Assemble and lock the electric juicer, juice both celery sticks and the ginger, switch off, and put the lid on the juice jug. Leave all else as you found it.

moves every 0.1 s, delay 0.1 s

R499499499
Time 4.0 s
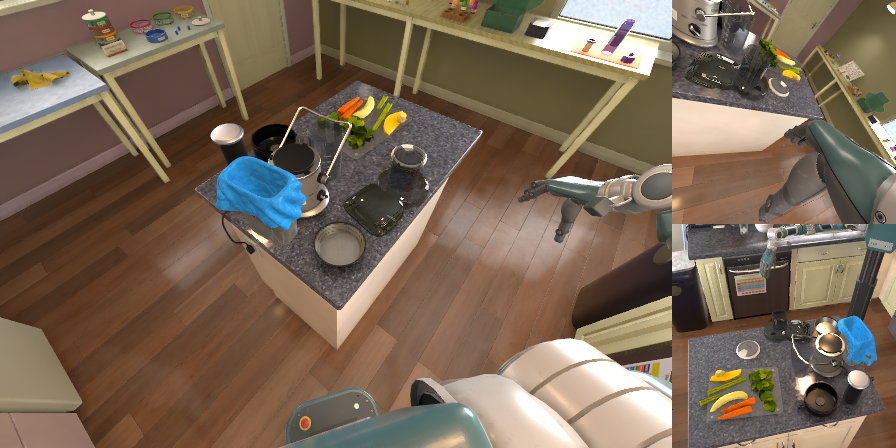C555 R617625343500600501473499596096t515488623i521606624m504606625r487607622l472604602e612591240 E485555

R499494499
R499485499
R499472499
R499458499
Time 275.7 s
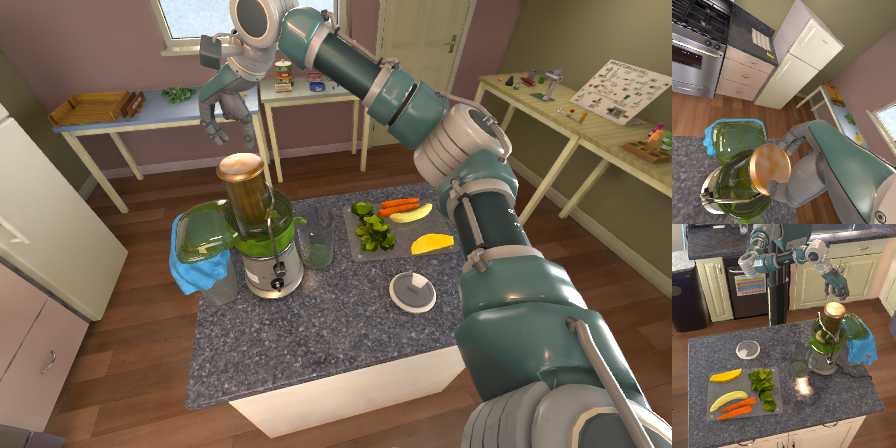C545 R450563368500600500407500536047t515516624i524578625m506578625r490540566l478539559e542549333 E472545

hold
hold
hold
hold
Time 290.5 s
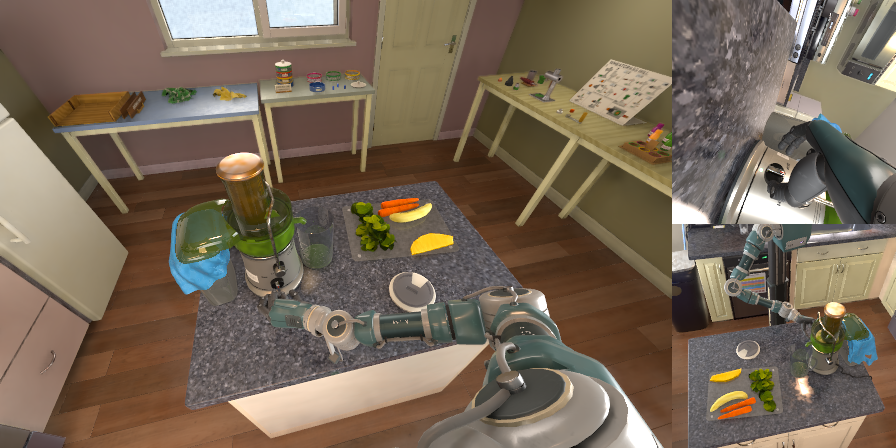C545 R462664343466537586407496465047t515516624i524578625m506578625r490540566l478539559e574610301 E472545

hold
hold
R499499499
R497500503
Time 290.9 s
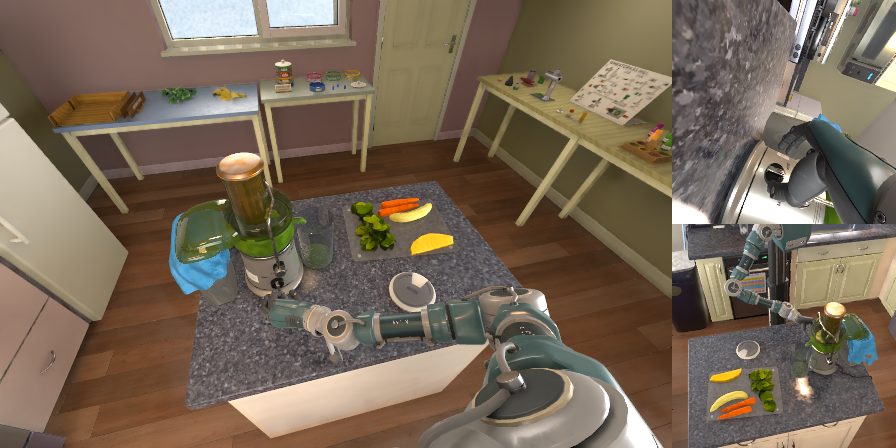C545 R462664343466537586407496465047t515516624i524578625m506578625r490540566l478539559e574610301 E472545

R495500508
R493500513
R492500516
R492500514
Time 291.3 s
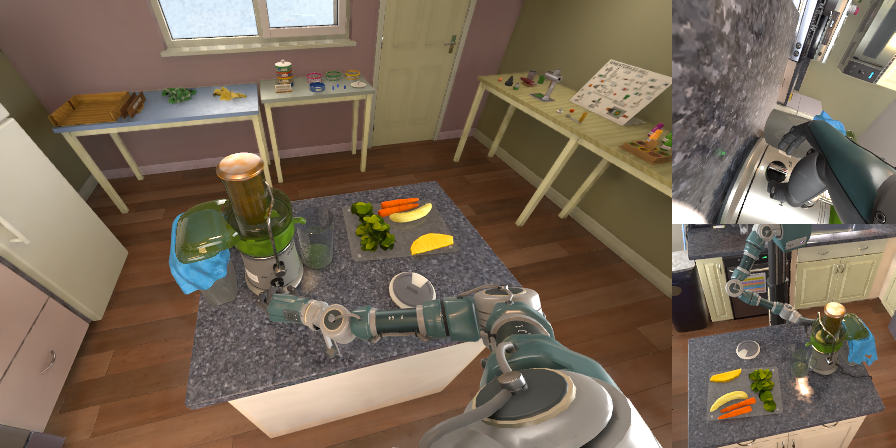C545 R460664347466537586407496465047t515516624i524578625m506578625r490540566l478539559e572610302 E472545

R493500511
R496499506
hold
hold
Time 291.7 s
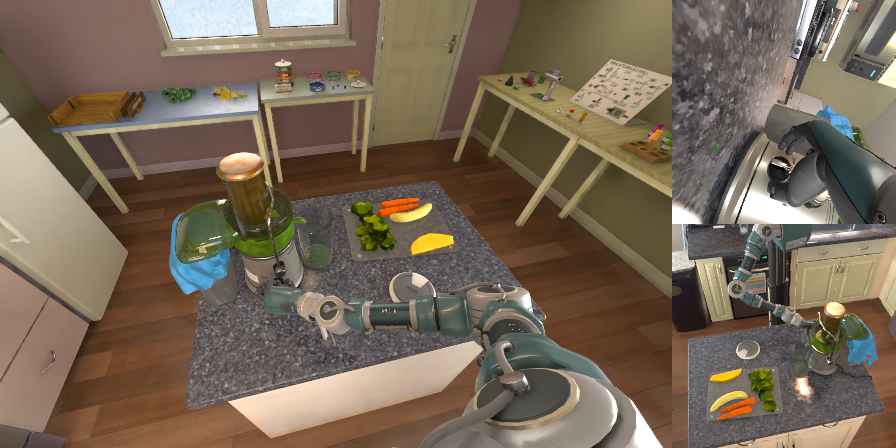C545 R458664352466537586407496465047t515516624i524578625m506578625r490540566l478539559e569611303 E472545

hold
hold
hold
R500500498
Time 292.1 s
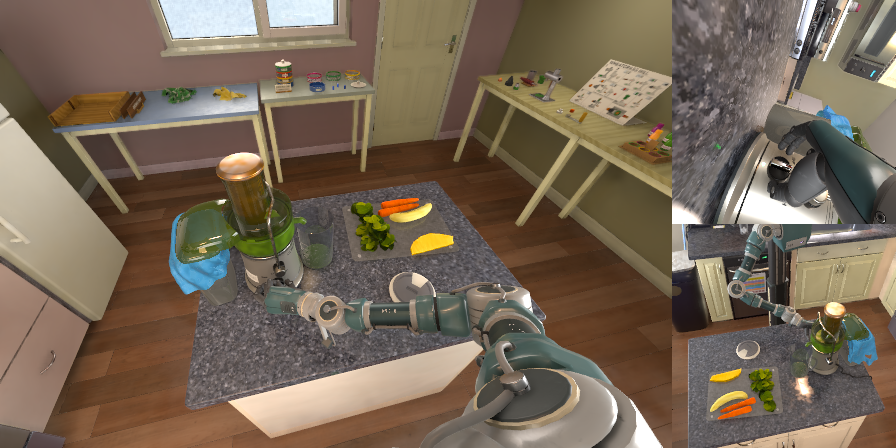C545 R458664352466537586407496465047t515516624i524578625m506578625r490540566l478539559e569611303 E472545

hold
R500500499
hold
hold
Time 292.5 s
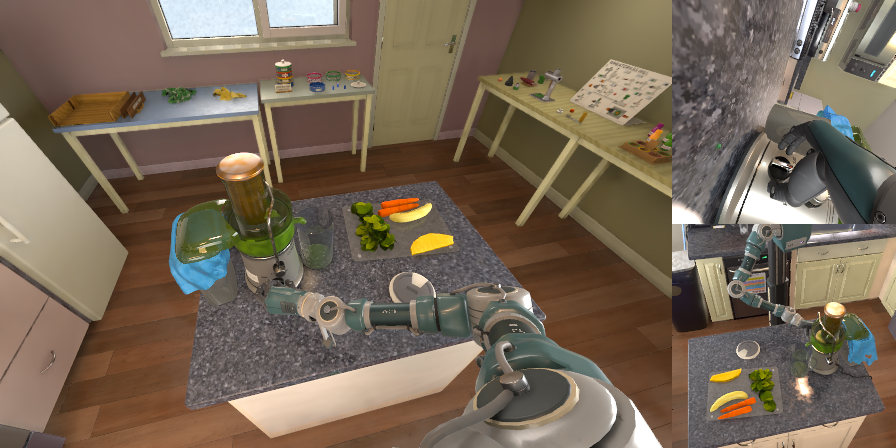C545 R458664352466538586407496465047t515516624i524578625m506578625r490540566l478539559e570611303 E472545

R499499498
hold
hold
hold
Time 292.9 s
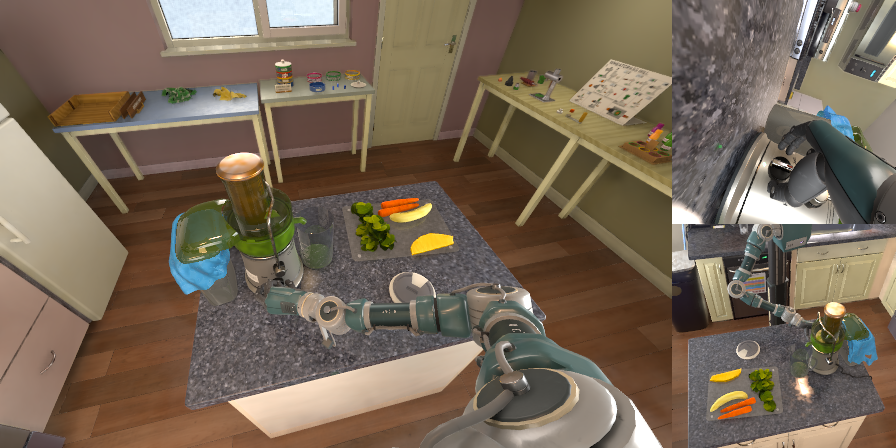C545 R458664352466537586407496465047t515516624i524578625m506578625r490540566l478539559e569611303 E472545

Rt500504500i500496500m500496500
Rt500505500i500495500
Rt500505500i500495500m500496500
Rt500499500i500495500m500496500
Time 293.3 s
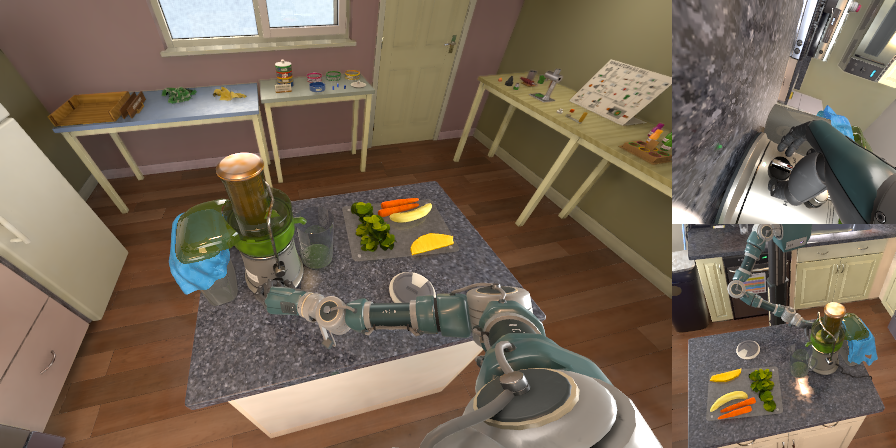C545 R458664352466537586407496465039t515519625i524573625m506574625r490540566l478539559e569611303 E472545

Ri500496500m500496500
Ri500496500m500496500
Ri500496500m500496500
Ri500496500m500496500
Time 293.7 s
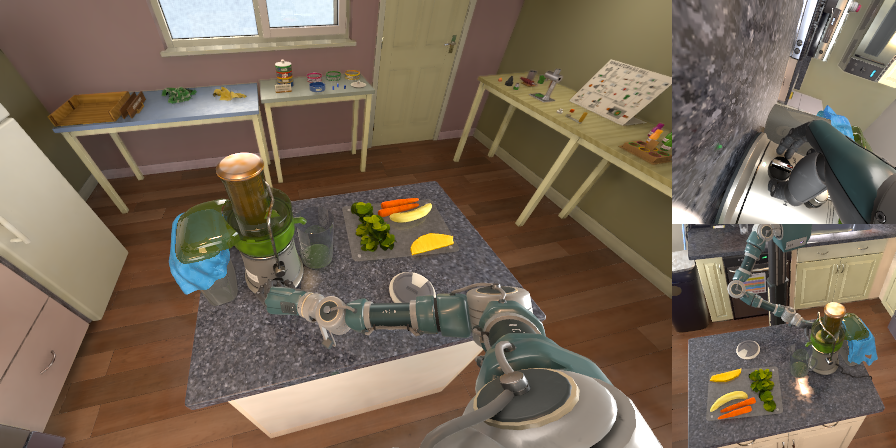C545 R458664352466537586407496465035t515518625i524568625m506569625r490540566l478539559e569611303 E472545

Ri500496500m500496500
Ri500495500m500496500
Ri500495500m500501500
Rt500502500i499500500m500499500
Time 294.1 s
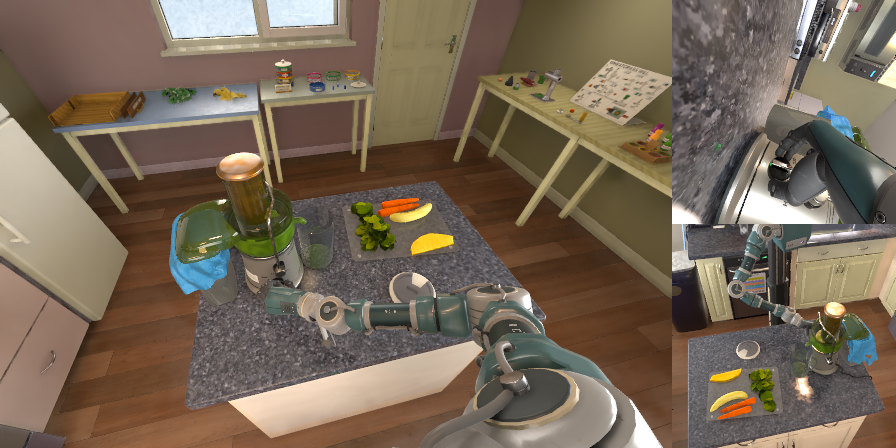C545 R458664352466537586407496465032t515518625i524563626m506566625r490540566l478539559e570611303 E472545

Rt500511499i499497499m500496499r500500499
Rt501519496i498493497m500492497r500500497l501500497
Rt501520496i499491497m499491497
Rt501520495i499490497m499490496r500500497
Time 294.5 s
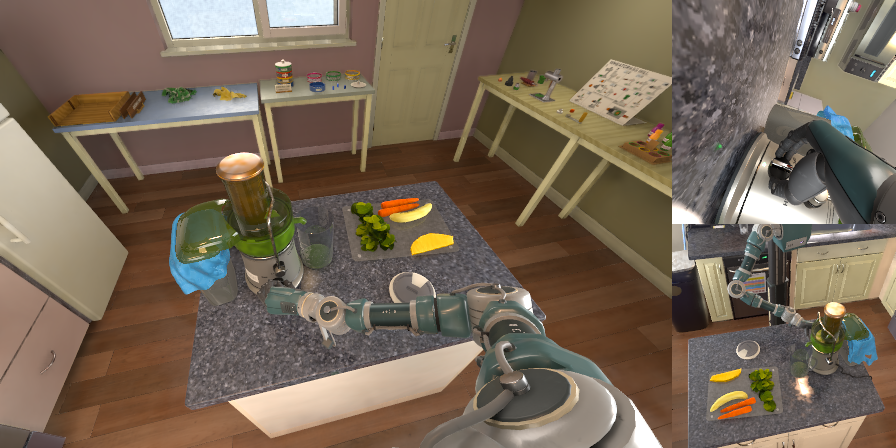C545 R458664352466537586407496465028t515521624i524563625m507566625r490540564l479539558e569611303 E472545

Rr500500497l501501498
Rl501501498
Rr500500497l500500498
Rl500500498
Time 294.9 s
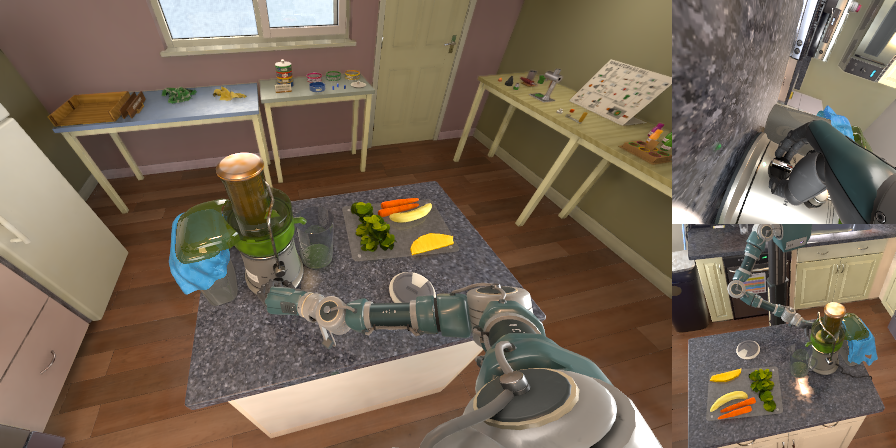C545 R458664352466537586407496465028t515521624i524563625m506566625r490540561l479540555e570611303 E472545

Rr500501497l500500498
hold
R499499499501500499500r500501498l500501498
R499499498502500496500
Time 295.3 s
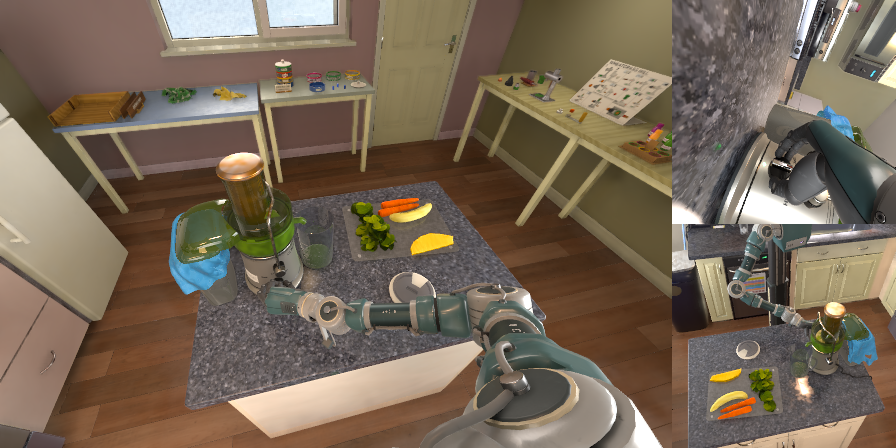C545 R458664352466537586407497465028t515521624i524563625m506565625r490541557l479540552e569611303 E472545

R498499498503501491500
R498499498506501483500r499501499l500501499
R498500498509500476500e480470534
R499500498510500473500t501523494i498489496m500490496r500501499
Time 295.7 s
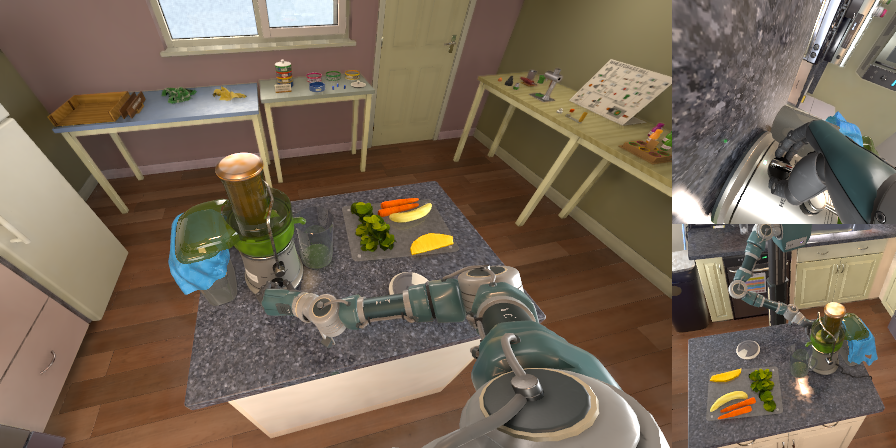C545 R458664351473537589407515466028t516521624i524562625m506565625r490542556l478541551e566606309 E472545

R499500498510500471500t501524494m500489496r500501499
R499500498510500471500t501526492i497487495m500487495
R499500498510500471500t501528492
R499500498510500472500e464490514
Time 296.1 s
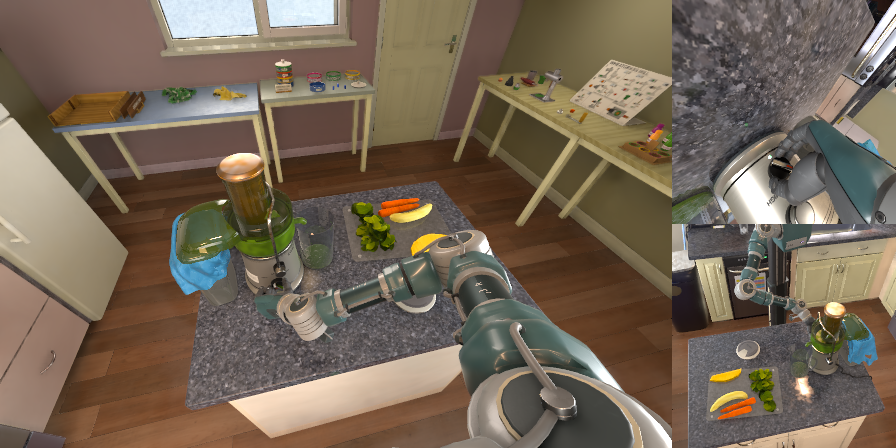C545 R458665351488530595425560472027t515522624i524563625m506565625r490543556l478542550e552596322 E472545

R499500498510501475500
R498499498507501482500
R499499498504500488500
R499499498502500494500
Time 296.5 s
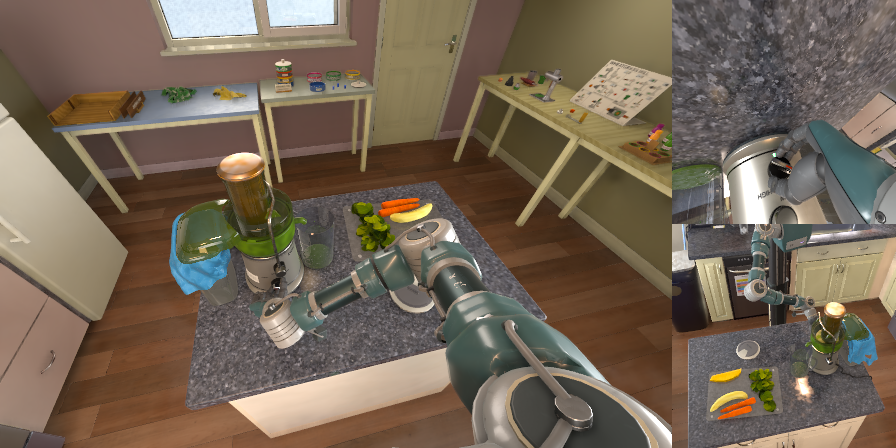C545 R458665351495522597445581479027t518522625i523563625m506565625r490543556l478542550e541594325 E472545

hold
Rt497527492
hold
hold
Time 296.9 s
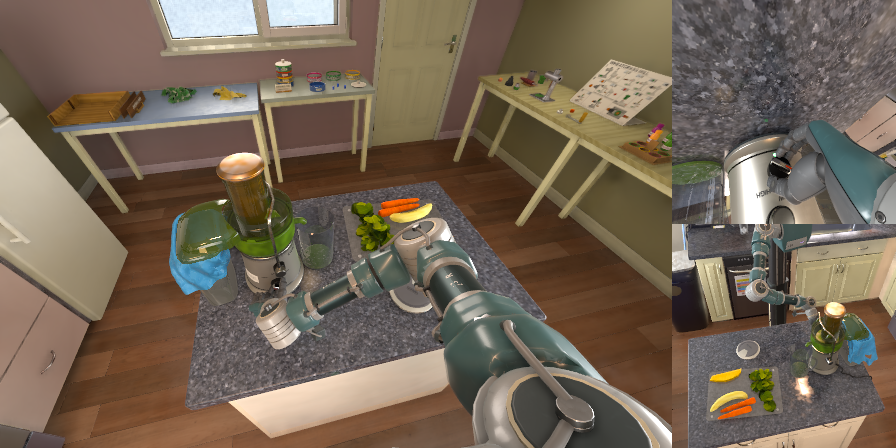C545 R458665351496522597446582479027t518522625i523563625m506565625r490543556l478542550e540594325 E472545

hold
R500498498t496527491
hold
hold
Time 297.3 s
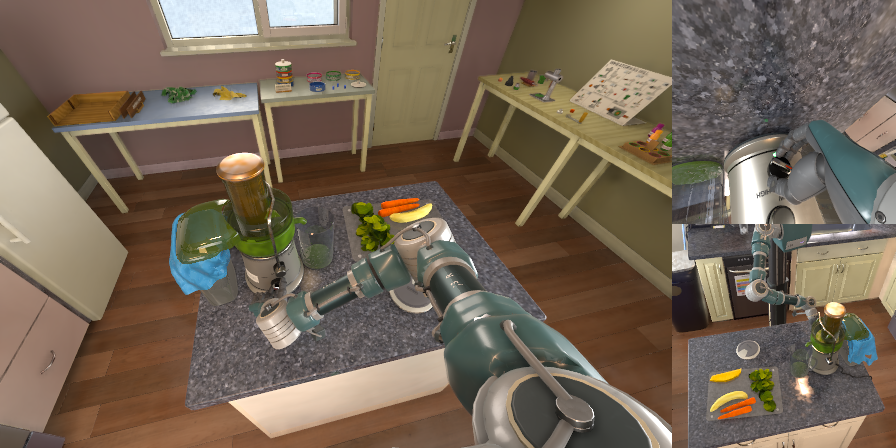C545 R458665351496522597446582479027t518522624i523563625m506565625r490543556l478542550e540594325 E472545

hold
Rt495526492
hold
Rt495521494i499489497m500490496
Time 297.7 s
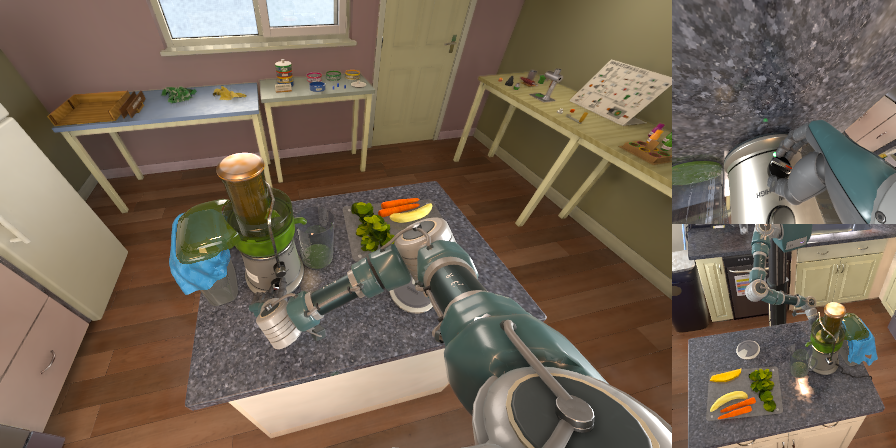C545 R458665351496522597446581479027t518522624i523563625m506565625r490543556l478542550e540594325 E472545

Rt498508499i500496499m500496499
Rt500499500i500501500m500501500
Rt500499500m500501500
Rt500498500i499501500m500501500
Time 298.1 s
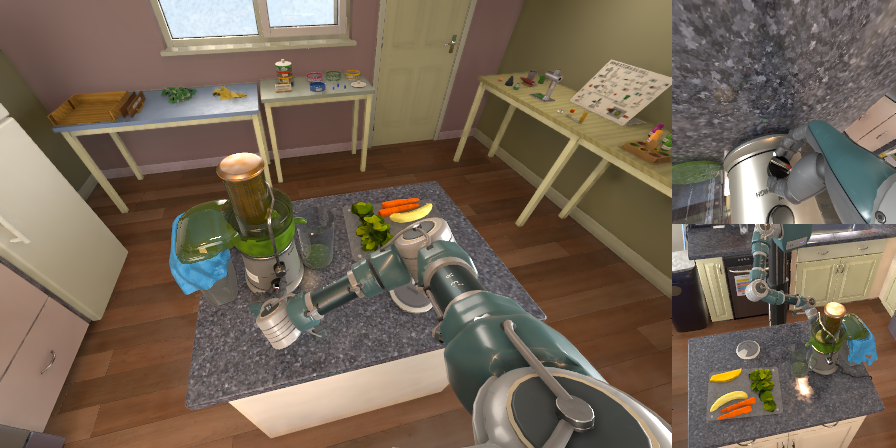C545 R458665351496522597446582479031t518520625i524566626m506567625r490543556l478542550e540594325 E472545

Rt500498500i499501500m500502500
Rt499496500i500505500m500505500r500500501l500500501
Rt498496500i500511500m500509500r500499504l500499503
Rt498498500m500507500r500497505l501497504
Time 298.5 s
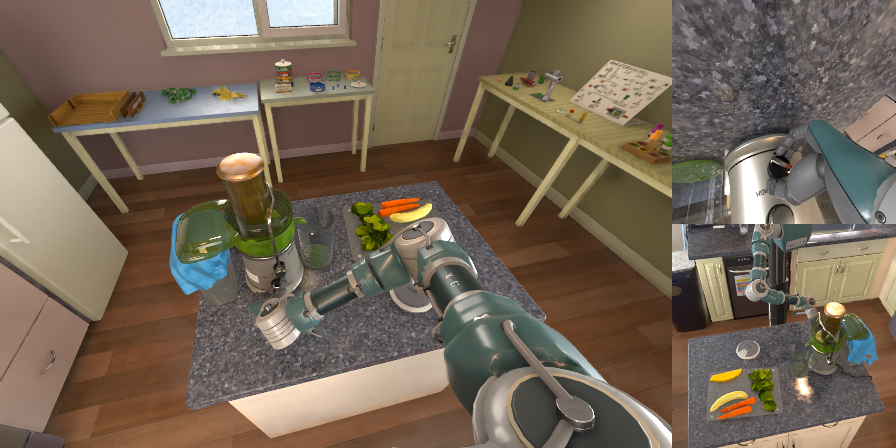C545 R458665351496522598446582480038t518517625i523570626m506571625r490543556l478542551e540594325 E472545

Rt498500500i500504500r500498506l500499504
Rr500500504l500500502
Rt499501500r500500504l500500502
Rr500500502
